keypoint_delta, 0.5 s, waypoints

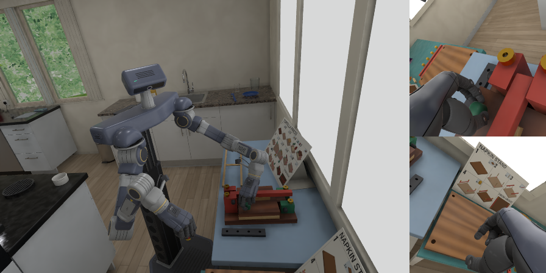R -154 644 571, 0 100 0, 95 0 -32, 18, tips 15 24 125, 16 69 125, 7 44 74, -10 40 66, -22 39 59. L 100 794 850, 1 100 1, 62 -1 78, 17, tips 19 -35 124, 23 -65 124, 6 -70 125, -10 -40 59, -21 -40 53. Base. Camera 887, -6 43 90, 99 13 0

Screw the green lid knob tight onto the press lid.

R501501499504499498496499501t500499500i500500500m500500500r500500500l500500500 L503499497517500483483499513t499503501i501496501m500499500r500500501l500500501 B500500500
